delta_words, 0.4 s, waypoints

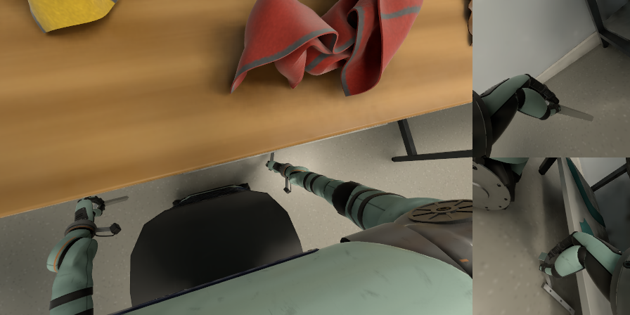R 301 901 35, 19 98 5, -85 14 51, 4, tips 15 28 104, 14 50 105, 5 38 53. L -359 675 -102, 0 100 0, 54 0 -84, 2, tips 13 -33 103, 17 -45 104, 3 -51 106. Base. Head -15 55. Camera 1011, 13 99 9, 99 -13 0

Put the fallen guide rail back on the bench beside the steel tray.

R left 22 near 6 tipaway 0 close 4t505516494i501487496m500500501 L up 1 tipaway 0 close 2t499490496i500500500m501509495 B500479500 E500500
